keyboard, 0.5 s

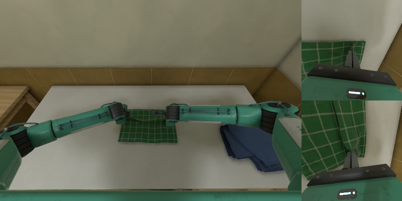R 108 696 462, 0 89 46, 0 -46 89, 2. L -161 695 474, 1 88 47, 4 -47 88, 1. Base. Head 0 49. Camera 1545, 0 75 66, 100 0 0

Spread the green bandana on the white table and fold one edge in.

R> f21 s15 i1 L> f22 s14 i1 z2
